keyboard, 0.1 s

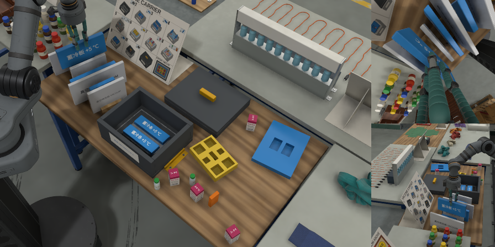R -433 1136 1246, 0 100 0, 56 0 -83, 31. Base. Camera 1345, 1 81 59, 100 -2 0

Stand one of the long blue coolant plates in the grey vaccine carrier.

> d10 r15 s9 e2 x8
